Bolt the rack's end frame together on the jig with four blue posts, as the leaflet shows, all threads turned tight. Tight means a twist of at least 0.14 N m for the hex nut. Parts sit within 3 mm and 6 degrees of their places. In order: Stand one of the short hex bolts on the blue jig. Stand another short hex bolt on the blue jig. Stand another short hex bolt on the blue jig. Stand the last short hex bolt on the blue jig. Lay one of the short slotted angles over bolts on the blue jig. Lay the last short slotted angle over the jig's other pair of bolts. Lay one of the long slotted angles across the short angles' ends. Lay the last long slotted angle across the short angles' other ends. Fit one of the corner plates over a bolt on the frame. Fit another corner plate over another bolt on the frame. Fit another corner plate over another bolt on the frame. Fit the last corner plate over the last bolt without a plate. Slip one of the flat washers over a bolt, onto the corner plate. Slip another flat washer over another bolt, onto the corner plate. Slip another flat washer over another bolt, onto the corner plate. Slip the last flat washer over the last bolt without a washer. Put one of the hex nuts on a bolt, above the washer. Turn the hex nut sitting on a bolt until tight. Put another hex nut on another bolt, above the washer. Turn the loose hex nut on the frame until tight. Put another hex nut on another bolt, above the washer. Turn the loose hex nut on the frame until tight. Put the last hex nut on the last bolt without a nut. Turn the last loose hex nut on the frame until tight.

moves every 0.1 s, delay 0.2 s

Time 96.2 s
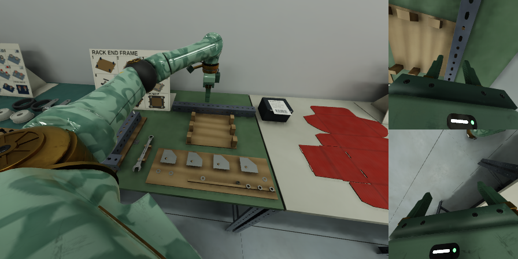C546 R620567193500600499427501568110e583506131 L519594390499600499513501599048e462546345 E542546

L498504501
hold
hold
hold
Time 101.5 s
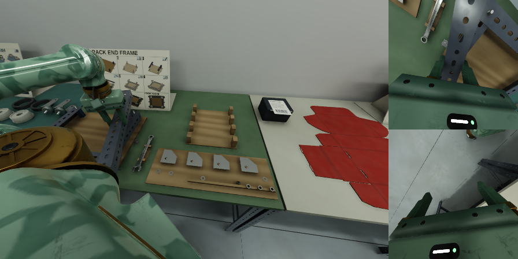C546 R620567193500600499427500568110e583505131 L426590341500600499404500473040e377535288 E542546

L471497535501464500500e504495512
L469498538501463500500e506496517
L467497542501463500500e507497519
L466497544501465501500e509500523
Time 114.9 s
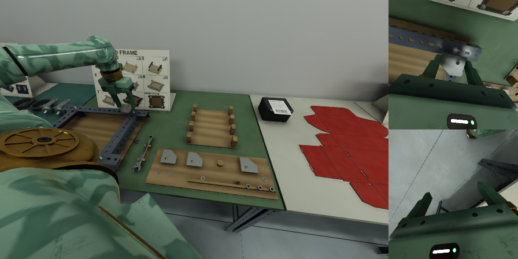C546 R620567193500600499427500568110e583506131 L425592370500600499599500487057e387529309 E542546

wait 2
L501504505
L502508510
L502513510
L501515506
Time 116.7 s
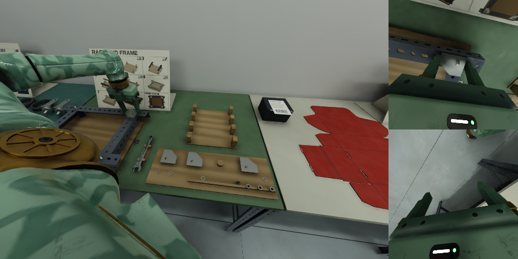C546 R620567193500600499427500568110e583506131 L426602374500600499599500487057e389532313 E542546

hold
L500495500500499500500
L501485499
L509475495501496500500
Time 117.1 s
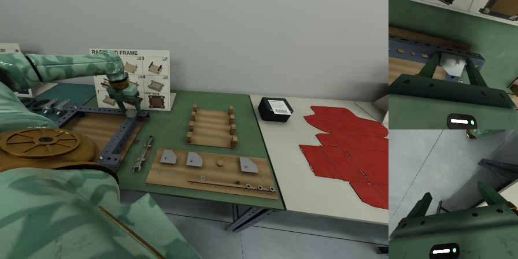C546 R620567193500600499427500568110e583506131 L426602374500600499599500487066e389532313 E542546

L522470488501492500500
L534475482500487500500
L544487477499484500500
L549496474499482500500
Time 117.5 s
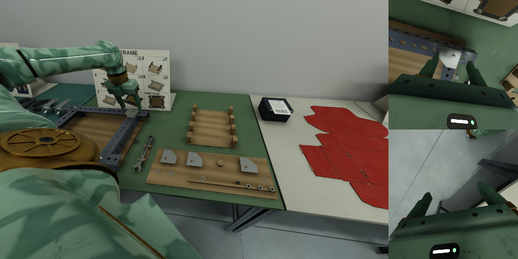C546 R620567193500600499427500568110e583506131 L430593372500600500600500493066e389530312 E542546

L551499474500481499500e511513517
L552500473500481499500
L552500473500481499500
L551501473499481499500
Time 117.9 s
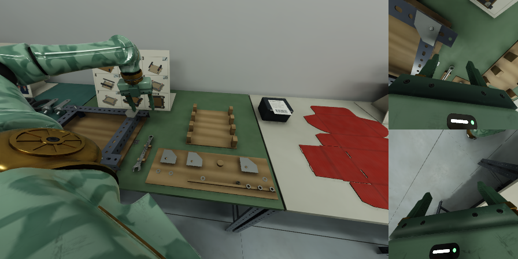C546 R620567193500600499427501568110e583505131 L449590361500600500598500518066e392532316 E542546

L550500474499481499500
L550500474499481500500
L551500474500481500500e546530530
L551500474500481499500
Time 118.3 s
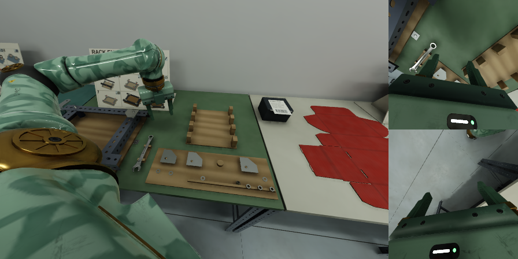C546 R620567193500600499427501568110e583505131 L470590350500600500590500544066e401544328 E542546

L551499473500481499500
L551500473499480499500
L551500473499480499500
L551500473500481499500
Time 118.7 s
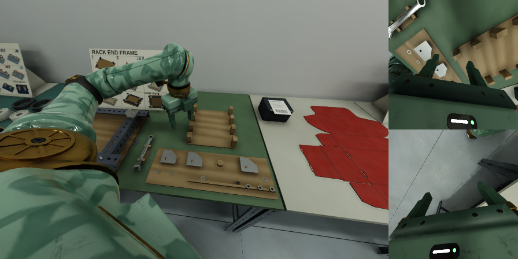C546 R620567193500600499427501568110e583505131 L491590339500600500575500566066e421554339 E542546

L551499473500481499500
L551499473499481499500e557497505
L550500474499481499500e556497501
L550500474499481499500e557495496
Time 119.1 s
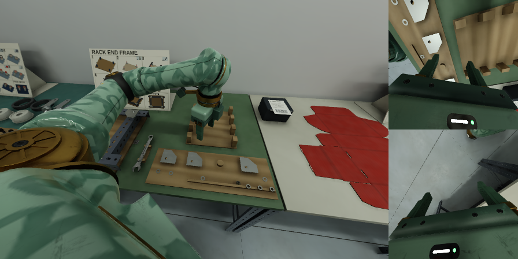C546 R620567193500600499427501568110e583505131 L513590328500600501554500584066e445554345 E542546

L550500473499481499500e554494493
L548504475500482499500e550497489
L542512478500483499500e543505487
L531521485500488499500
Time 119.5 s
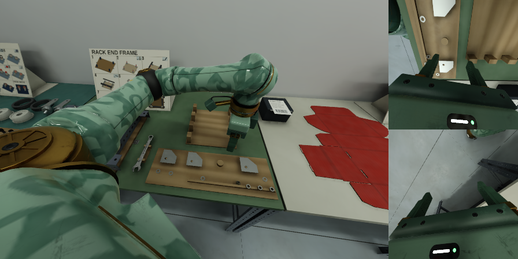C546 R620567193500600499427501568110e583505131 L534590316499600500530500595066e469551344 E542546

L516530492499494498500
L504531498
L499527500499499499500
L499518501
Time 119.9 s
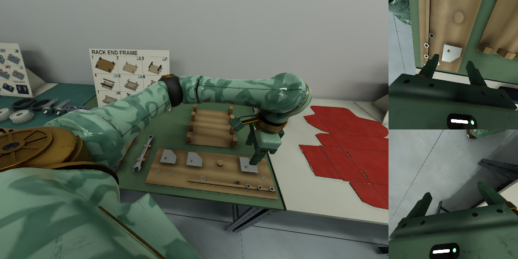C546 R619567193500600499427500568110e583505131 L547598309499600501513499599066e482555339 E542546

hold
hold
hold
hold
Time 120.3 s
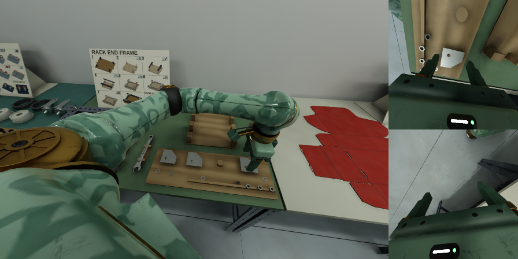C546 R620567193500600499427500568110e583505131 L547606309500600500512500599066e481561338 E542546

hold
L500506499
L499512499
L499515499500501500500
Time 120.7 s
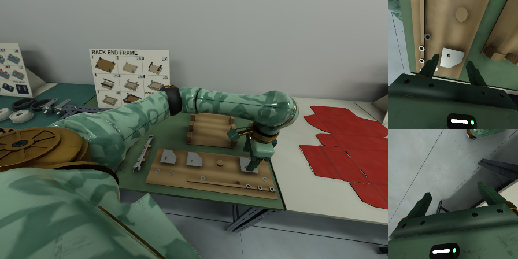C546 R620567193500600499427500568110e583505131 L547606310500600500512500599066e481561338 E542546

L499515499
L500512499
L500507500e499509497
L500503500
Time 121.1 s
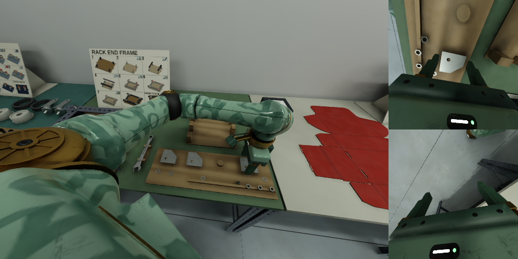C546 R620567193500600499427500568110e583505131 L547612309500600500513500599066e480566337 E542546

hold
hold
L499499500500500500486
hold
hold
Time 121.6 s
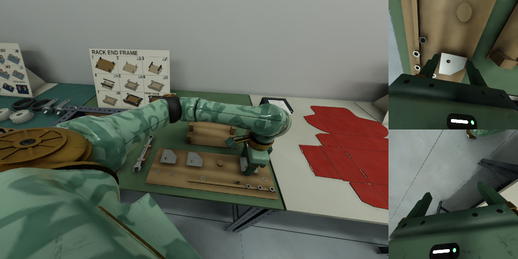C546 R620567193500600499427500568110e583506131 L547614309500600500513500599066e480568336 E542546

hold
hold
L500500500500500500495
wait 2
L500492499
L500482499
L500470499
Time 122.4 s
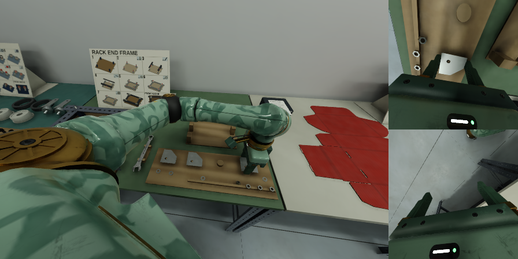C546 R620567193500600499427500568110e583506131 L547614309500600500513500599057e480568337 E542546

L499463499
L499460500
L499462500500500500500e503473504
L500471499
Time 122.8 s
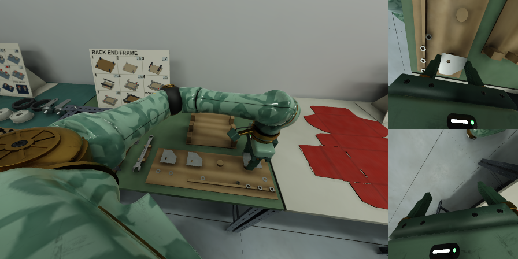C546 R620567193500600499427500568110e583506131 L547603309500600500513500599057e481559339 E542546

L500480499
L500490500
hold
hold
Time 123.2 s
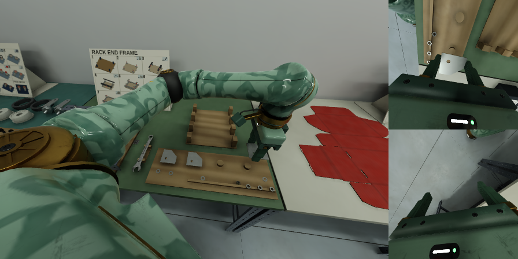C546 R620567193500600499427500568110e583505131 L547590309500600500513500599057e482550340 E542546

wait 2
B498501500
B490506500
B479512500
B469518499
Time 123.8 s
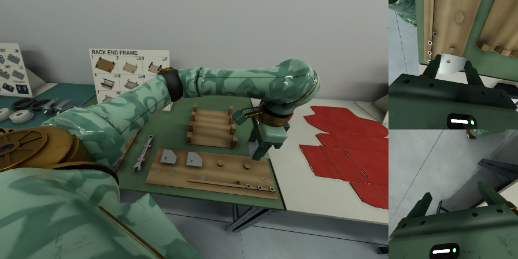C546 R619567193500600499427500568110e583505131 L547590309500600500513500599057e482549340 E542546

B460522499
L499499499 B452527499
B447530500
B444531500
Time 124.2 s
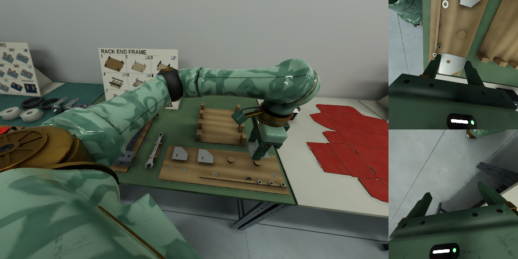C546 R620567193500600499427500568110e583505131 L547590309500600500513500599057e482549340 E542546

B444531499
B447530499
B452527499
B459523500
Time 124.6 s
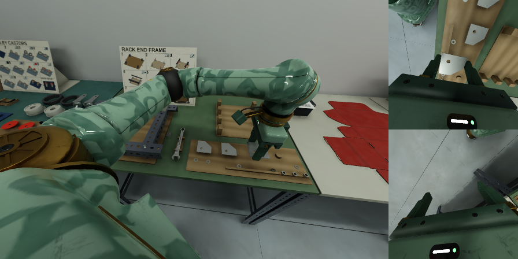C546 R620567193500600499427500568110e583505131 L547590309500600500513500599057e483549340 E542546

B468518500
B479512500
hold
hold
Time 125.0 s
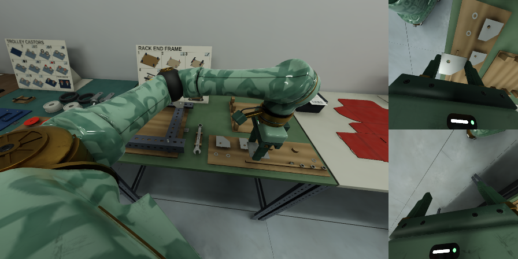C546 R620567193500600499427501568110e583506132 L547589309500600500513500599057e483549340 E542546

hold
hold
hold
hold
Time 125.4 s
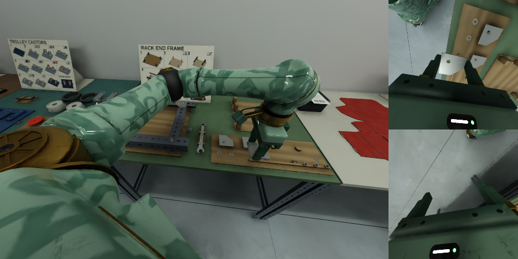C546 R619567193500600499427500568110e582505131 L546590309500600500513500599057e482549340 E542546

hold
L493496504500502500500
L484492510500505500500
L471493518500510500500
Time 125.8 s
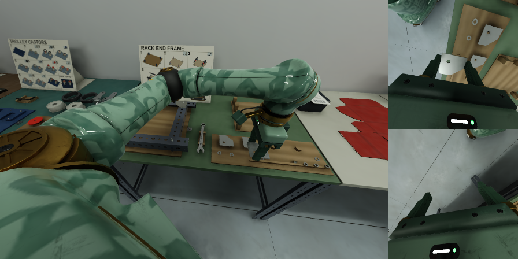C546 R620567193500600499427500568110e583505131 L547590309500600500513500599057e482549340 E542546

L461497525500513500500
L454500529500515501500e451509510
L451500531500516501500e447510507
L451500531500516501500e446508503
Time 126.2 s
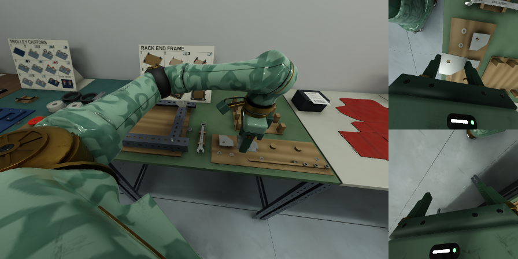C546 R620567193500600499427500568110e583506131 L536587316501600500525500597057e470549344 E542546

L451499531500516501500e446506500
L451499532501516501500
L451500532501516501500
L450500532501516501500
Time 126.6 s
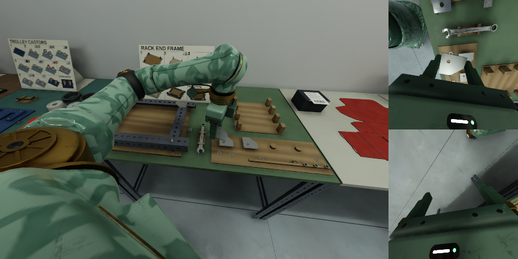C546 R620567193500600499427500568110e583506131 L516587329501600500547500588057e448553345 E542546

L450500531500516501500
L451499531500516501500
L451499532500516501500
L451499532501516501500
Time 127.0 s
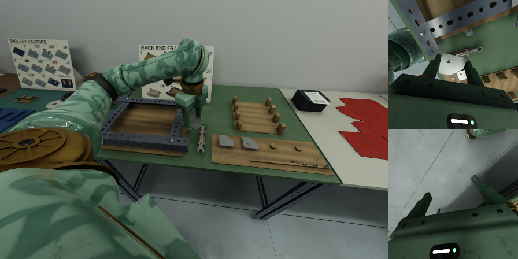C546 R620567193500600499427500568110e583505131 L496587342501600500566500575057e426553341 E542546

L451499531501516501500
L452499531500516501500
L452499531500516501500
L452499531501517500500
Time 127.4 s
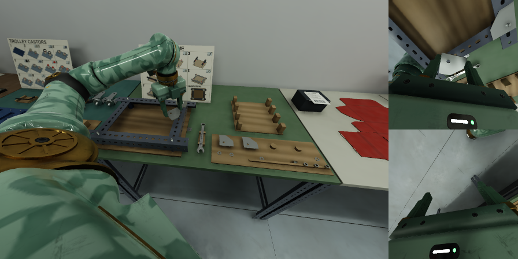C546 R620567193500600499427500568110e583505131 L476587356500600500582500558057e409549333 E542546

L452499531501517500500
L451498532501516500500
L452499531500516501500
L452499531500516501500
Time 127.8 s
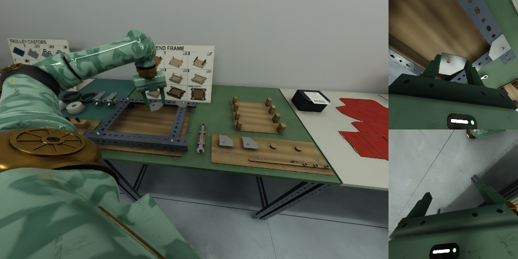C546 R619567193500600499427500568110e583505131 L456587369500600500593500537057e399541325 E542546

L452500531501517500500
L452499531501516500500
L452499531501516501500
L455500529500516501500
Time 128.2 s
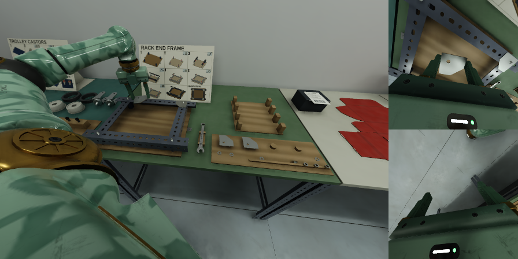C546 R619567193500600499427500568110e583505131 L436587383500600499599500515057e396538322 E542546

L459502527500514501500
L472508518501510501500
L486512509501505501500
L495509503
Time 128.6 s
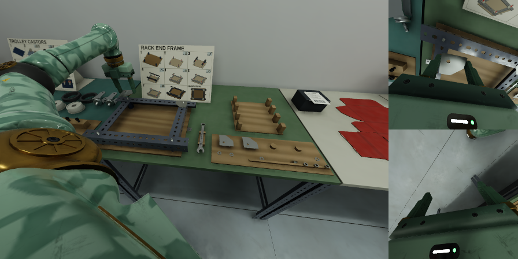C546 R619567193500600499427500568110e583505131 L417587395500600499600499493057e399541326 E542546

L500503501500501500500
hold
hold
hold
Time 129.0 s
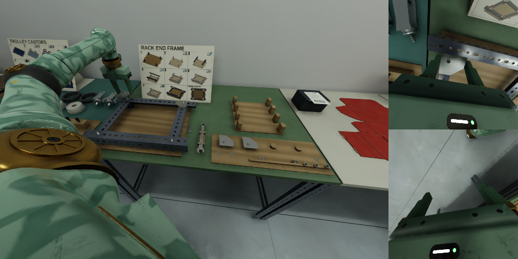C546 R619567193500600499427500568110e583505131 L413591398500600500599500488057e400543327 E542546

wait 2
L500504505
L500509510
L501514510
L500515507
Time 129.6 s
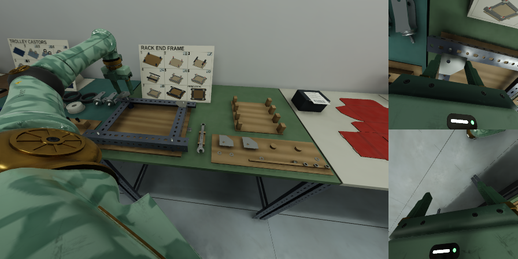C546 R620567193500600499427500568110e583505131 L414592399500600500599500488057e401543327 E542546

L500514503
L500512501
L500509500
L499507500
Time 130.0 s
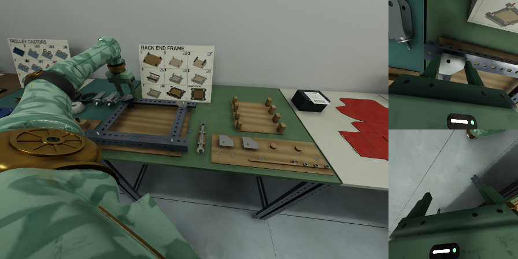C546 R619567193500600499427500568110e583505131 L414598402500600500599500488057e404547330 E542546

L500506500
L500505500
L500503499
hold
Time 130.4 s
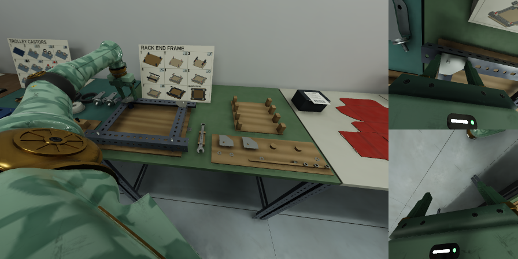C546 R619567193500600499427500568110e583505131 L414602402500600500599500488057e404548330 E542546

hold
hold
L500501500500500500510
L500501500500500500509
hold
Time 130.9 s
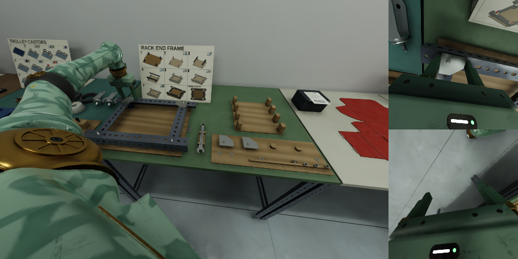C546 R619567193500600499427500568110e583505131 L414602402500600500599500488057e404548330 E542546

hold
L500495500
L501486499
L508476495500497500500
L520470488500492500500
